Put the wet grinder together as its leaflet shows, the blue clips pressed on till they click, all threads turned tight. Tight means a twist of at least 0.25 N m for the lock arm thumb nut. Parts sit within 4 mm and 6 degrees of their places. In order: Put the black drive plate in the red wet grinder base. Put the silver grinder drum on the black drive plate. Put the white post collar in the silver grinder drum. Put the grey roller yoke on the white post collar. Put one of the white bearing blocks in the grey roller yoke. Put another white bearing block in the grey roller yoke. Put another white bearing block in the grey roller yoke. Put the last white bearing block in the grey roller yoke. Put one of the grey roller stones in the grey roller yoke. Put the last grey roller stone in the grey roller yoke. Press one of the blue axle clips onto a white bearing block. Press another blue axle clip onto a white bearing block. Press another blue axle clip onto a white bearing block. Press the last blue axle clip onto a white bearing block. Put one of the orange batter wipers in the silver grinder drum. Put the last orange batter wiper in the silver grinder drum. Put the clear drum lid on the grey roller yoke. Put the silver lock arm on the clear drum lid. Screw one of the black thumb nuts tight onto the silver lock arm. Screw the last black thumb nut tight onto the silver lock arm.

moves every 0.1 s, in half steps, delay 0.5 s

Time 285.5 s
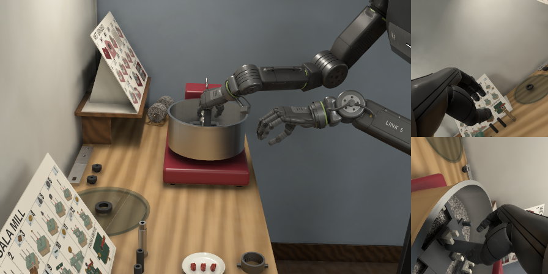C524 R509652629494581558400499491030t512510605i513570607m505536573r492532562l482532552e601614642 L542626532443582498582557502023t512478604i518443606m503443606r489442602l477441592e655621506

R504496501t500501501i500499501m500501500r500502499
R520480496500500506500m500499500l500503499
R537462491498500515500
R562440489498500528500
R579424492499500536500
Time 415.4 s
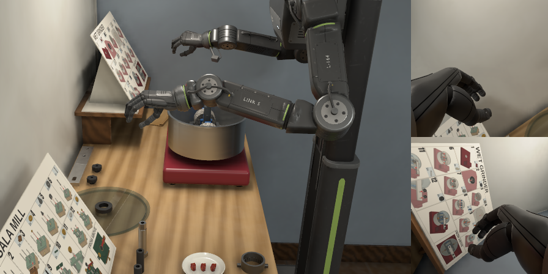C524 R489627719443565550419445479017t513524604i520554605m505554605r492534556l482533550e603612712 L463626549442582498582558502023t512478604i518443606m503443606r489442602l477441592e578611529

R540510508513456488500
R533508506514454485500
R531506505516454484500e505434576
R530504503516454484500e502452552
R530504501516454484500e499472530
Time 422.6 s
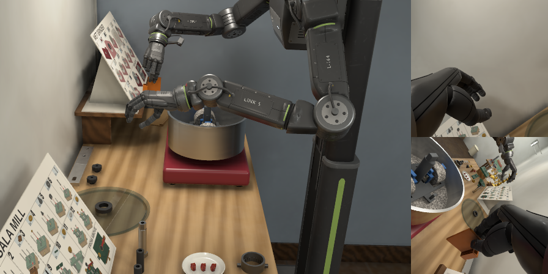C524 R466633655476597489509491401000t512532604i519543606m505545605r491535547l482535543e529600728 L462626549443582498582558502023t512478604i518443606m503443606r489442602l477441592e579611529

R615496418499504496500
R616498424498506492500
R616500428499508490500
R608502437
R596502447500506492500e535538451
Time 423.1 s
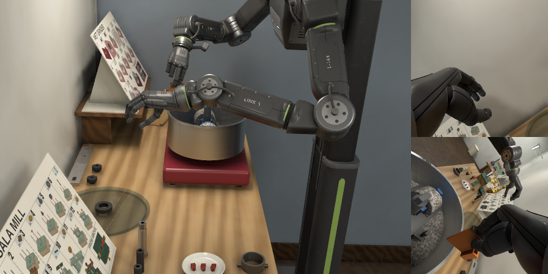C524 R488631633473596489508491401000t512532604i519543606m505545605r491535547l482535543e533607723 L462626549443582498582557502023t512478604i518443606m503443606r489442602l477441592e579611529

R577502459498504494500e528528462
R556500472e520520471
R536500482499502498500e515512481
hold
hold
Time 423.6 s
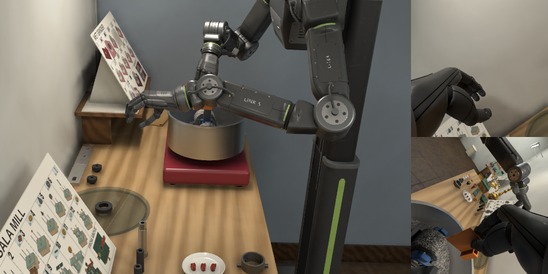C524 R509631620477597490504490401000t512532604i519543606m505545605r491535547l482535543e541617712 L462626549443582498582557502023t512478604i518443606m503443606r489442602l477441592e579611529

hold
R503498501
hold
B500499500
B496492500
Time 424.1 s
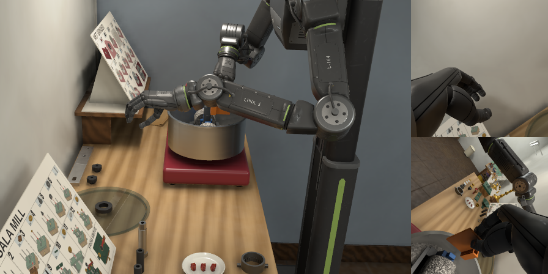C524 R518632615479597490501490401000t512532604i519543606m505545605r491535547l482535543e544620708 L462626549443582498582558502023t512478604i518443606m503443606r489442602l477441592e578611529

B488479500
Rt501516494r500501499 B481465500
B478457499
B478457499
B481465499
B488478500
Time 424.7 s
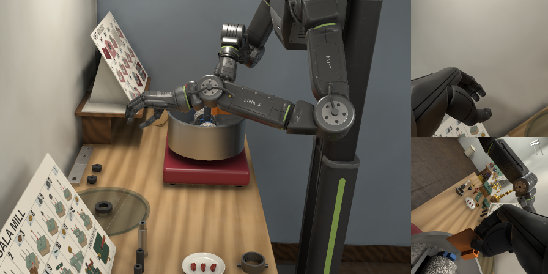C524 R519632617479597491501491400000t512532604i519543606m505545605r491535547l482535543e546620712 L463627551443582499582557503023t512478604i518443606m503443606r489442602l477441592e581611533

hold
hold
hold
hold
hold
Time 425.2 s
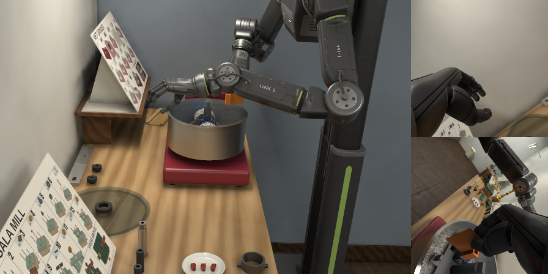C524 R531631640478597489501489401000t511532604i519543606m505545605r491536547l482535543e555620731 L475625575442582497582558502023t512478604i518443606m503443606r489442602l477441592e590611552

hold
hold
hold
hold
hold
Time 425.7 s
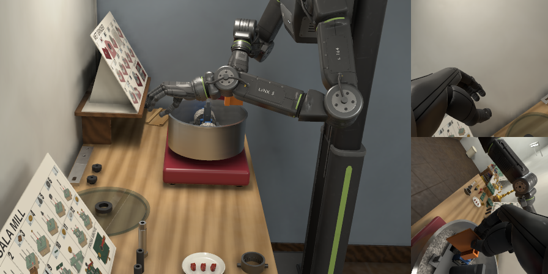C524 R530632638479597490501490400000t511532604i519543606m505545605r491536547l482535543e555620731 L473626572443582498582557502023t512478604i518443606m503443606r489442602l477441592e590611552

hold
hold
R504522505
R504546505
R506566505
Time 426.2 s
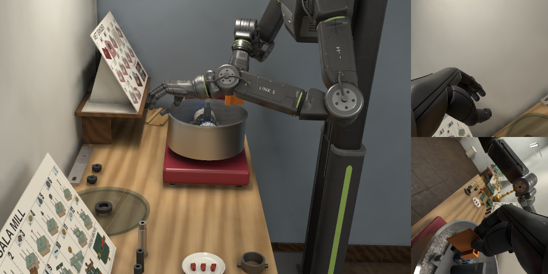C524 R530632638479597490501490400000t511532604i519543606m505545605r491536547l482535543e555620731 L473626572443582498582557502023t512478604i518443606m503443606r489442602l477441592e590611552

R506570506
R506562506e540506508
R506546506e538508501
R505526503e529508497
hold
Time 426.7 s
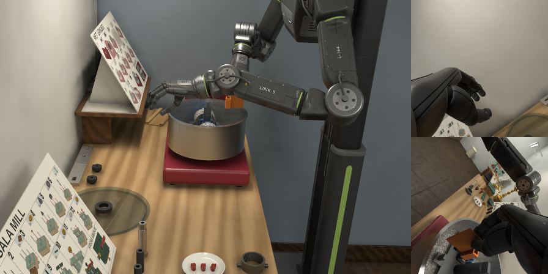C524 R530637638479597490501490401000t511532604i519543606m505545605r491536547l482535543e558620733 L474626572443582498582557502023t512478604i518443606m503443606r489442602l477441592e590611552

R503504501
hold
hold
hold
R503502501499500498500
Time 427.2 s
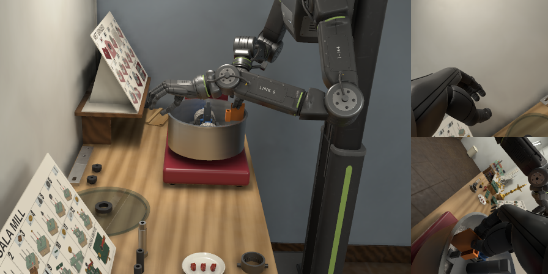C524 R531647639479597490501490401000t511532604i519543606m505545605r491536547l482535543e564621734 L474626572443582498582557502023t512478604i518443606m503443606r489442602l477441592e590611552

R501506504497498497500
R499510504496498493500
R497510505494498494500
R497510505496498495500
R499510504497498497500
R501512502
R503514501
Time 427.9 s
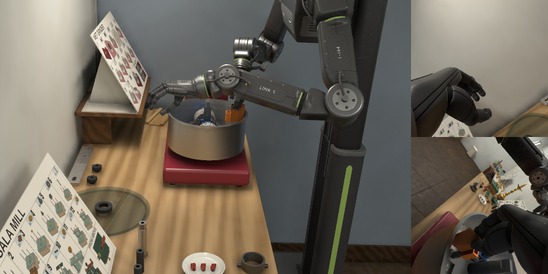C524 R531648639481597489502489401000t511532604i519543606m505545605r491536547l482535543e564621734 L474626572443582498582557502023t512478604i518443606m503443606r489442602l477441592e590611552

R503514501
R503514501
R503514501
R503514501
R503514501
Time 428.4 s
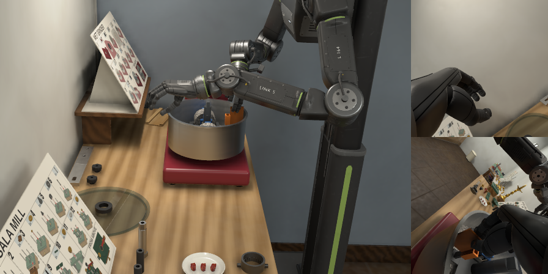C524 R530650639483598487502487401000t511532604i519543606m505545605r491536547l482535543e564621735 L474626572443582498582557502023t512478604i518443606m503443606r489442602l477441592e590611552

R503514501
R503514501
R503514501
R503514501
R501514502
